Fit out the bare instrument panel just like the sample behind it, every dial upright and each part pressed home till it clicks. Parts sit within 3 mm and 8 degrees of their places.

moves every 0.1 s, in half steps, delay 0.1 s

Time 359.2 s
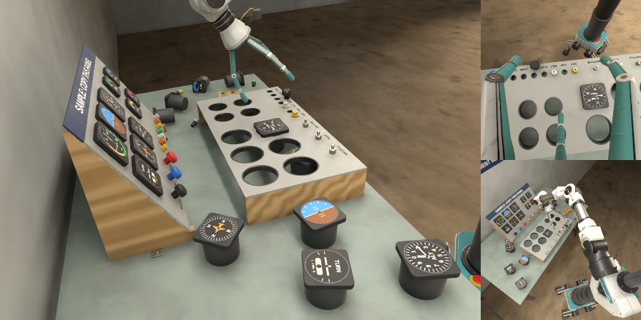C532 R522600529556583509473528408175t500404700i583548700m417548700e561487530

B443535476
B447533478
B452530480
B458527482
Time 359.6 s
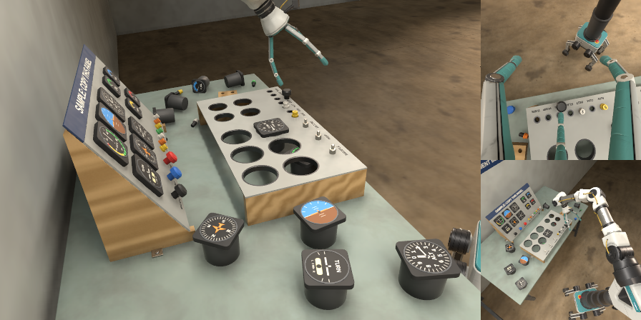C532 R551600554556583505466528410175t500404700i583548700m417548700e589488552

B464523485
B470518488
B478513491
B486508494
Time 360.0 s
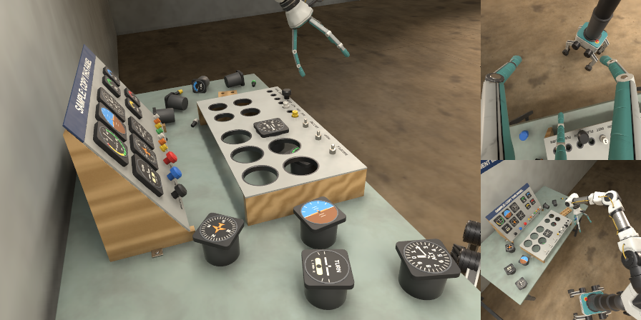C532 R568599567556583503463528411175t500404700i583548700m417548700e605489563

hold
hold
hold
R503504476495488512500t500502501i497498501m503498501 B499500500
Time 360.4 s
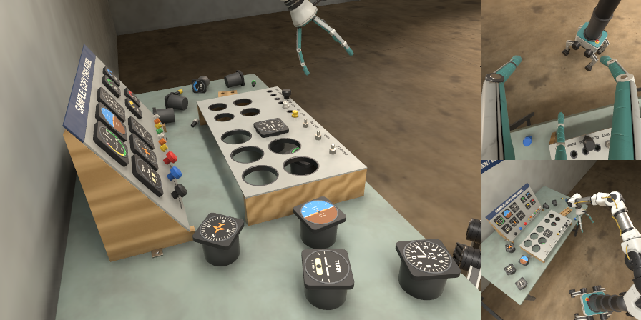C532 R568600568556583503463528411175t500404700i583548700m417548700e607489565

R511506453489474526500t500511503i487492504m513492504
R516510427483458541500t500504499i497498499m503498499
R517512409481450549500t500501498i500500498m499501498
R516518399480446552500t500500498i502501497m498502497
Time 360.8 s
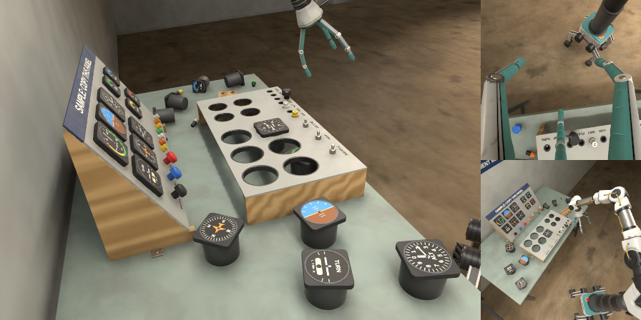C532 R568603560540592506477516404166t500410700i577544700m422545700e611476567

R518522397480442554500t500508502i490495502m509495502
R518526399483440555500t500524504i470483505m530482505
R516526399485440555500t500503499i498499499m501499499
R514522404487446550500t500496498i505502498m495503498
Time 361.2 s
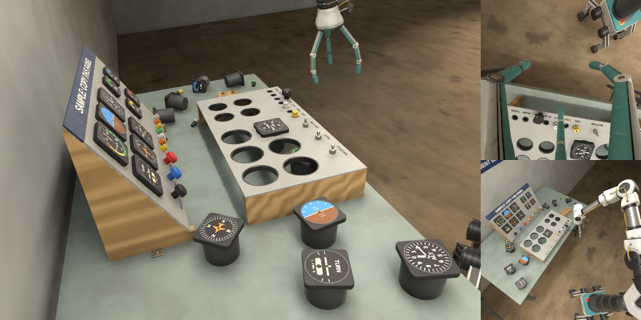C532 R568608544508600505506505400127t500426702i558534703m441534703e616463567

R516520412492452542500i512507496m489507496e499486488
R517518422494458537500t500502500i499500499m501500499e500512508
R515518431498462534500t500510501i488493501m510494501
R515520429500460535500t500503500i499499500m502499500
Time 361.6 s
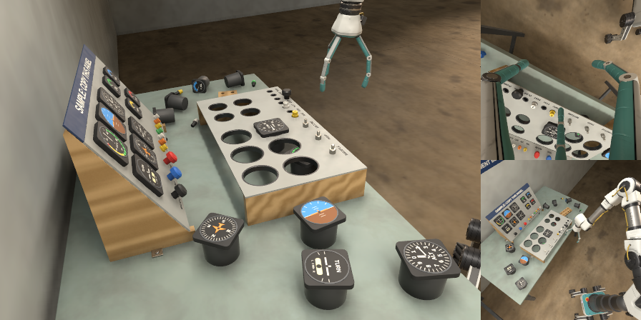C532 R568611531485599502530506405139t500423700i564537700m434538701e616462567

R513524425506456540500t500507501i492495501m509494501
R512526413510452547500t500500499i503502499m498501499
R512528405514448554500t500503500i494496500m505497500
R511528401516448556500t500497499i503502499m498502499
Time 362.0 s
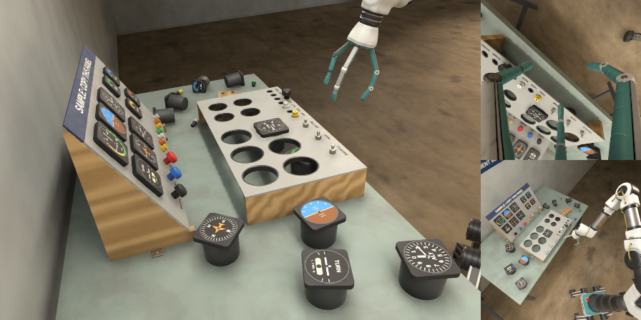C532 R568615519462593500550521416130t500426700i561535700m438536701e614475571

R510524405519452551500t500502500i498499500m502499500
R508522414520460546500t500511500i487493500m512493500
R507520425521466542500t500502499i501500499m500500499
R508522427523468543500t500499499i501501499m499501499
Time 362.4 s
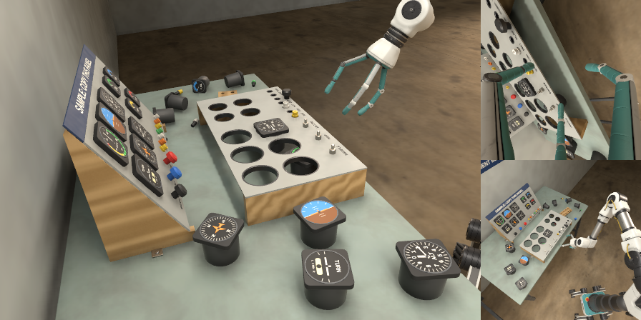C532 R568619504439579498560544433114t500433700i553531700m446531700e608494567

R507528419529466548500t500499499i505503499
R509532410535464554500t500501500i499500500
R509536402542464558500t500509501i489493501m511493501
R510536399547466559500t500503500i498499500m501499500
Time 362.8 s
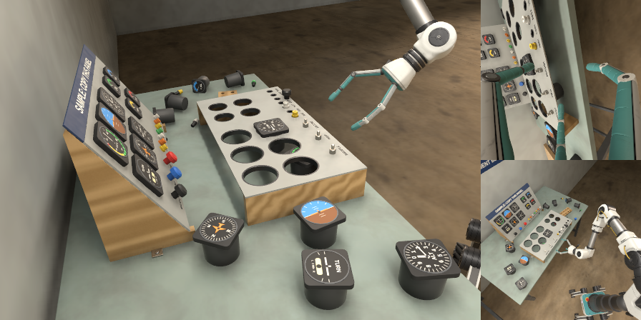C532 R567623490420560496555570455116t500434700i554532700m445532700e605520558

R510536399549470561500t500505500i499499500m502499500e518668399
R509534404548474557500t500511500i488493499m512493499
R508532412542478552500t500502500i499499500m501500500
R499526425536482544500t500503500i498499500m502498500
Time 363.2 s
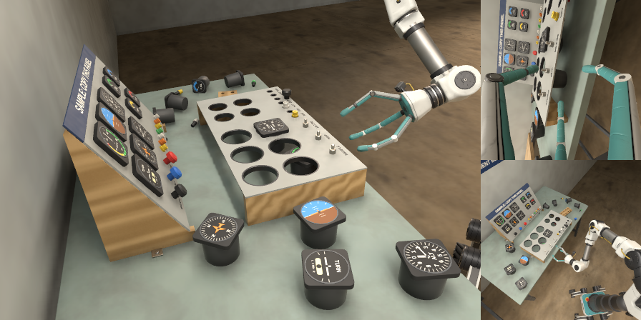C532 R567627475406533495533593485096t500443700i546526699m453527700e609546542

R489520443529486535500t500499500i505503500m496502500
R482514459522490525500
R482506474513494517500
R490502486
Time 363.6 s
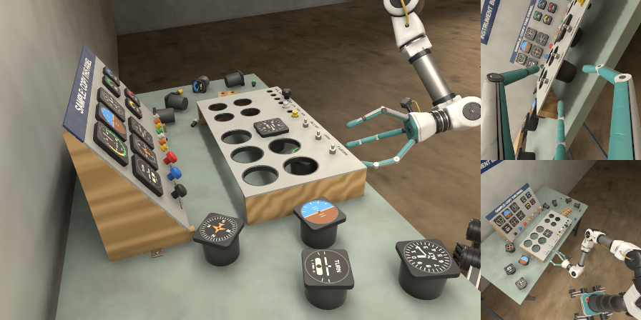C532 R565629466402517492518598500103t500442700i550529699m450529700e612555533

R496500495
hold
hold
R502498499
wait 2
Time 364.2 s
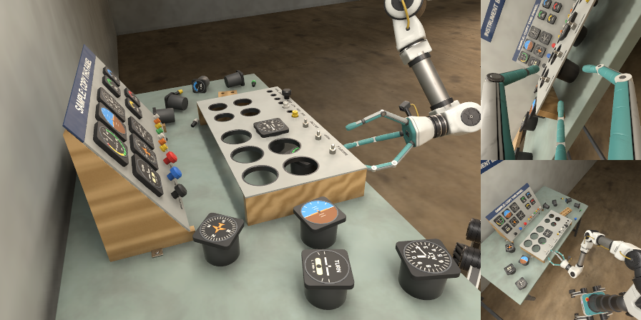C532 R564630465402516492516599501103t500442700i550529699m450529700e612556532

R477496499
R449496498
R428496496
R422498496
R421496494
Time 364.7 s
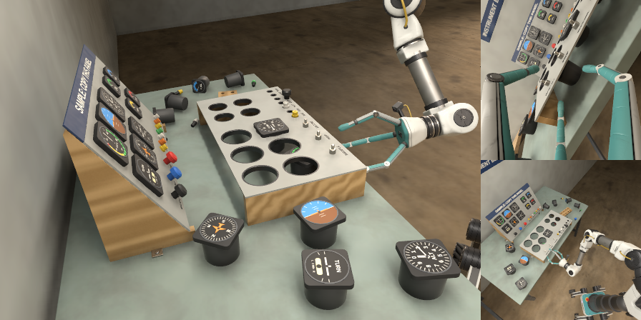C532 R556630465402516492516599501103t500442700i550529699m450529700e611554531

R424496495
R426496495
R426496495e488486487
R427496494
